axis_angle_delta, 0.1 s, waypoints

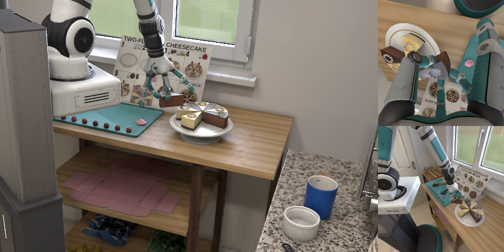R 455 94 165, 18 -10 -98, 19 98 -6, 41, tips 0 -28 147, 98 -32 141, 16 22 146, -18 25 146, -98 -32 140. Base. Camera -438 -1146 727, 58 71 -41, 79 -61 6

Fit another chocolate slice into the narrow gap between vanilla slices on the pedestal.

position: 1.6 -3.3 -0.5; rotation: -0.04 -0.05 1.00 7.5; gripper: 2.7; thumb: 0.0 0.5 -0.2; index: 0.0 0.0 -0.1; middle: -0.2 -0.3 -0.2; ring: 0.3 -0.4 -0.2; little: -0.1 0.0 0.0
base: 0.1 0.0 0.0
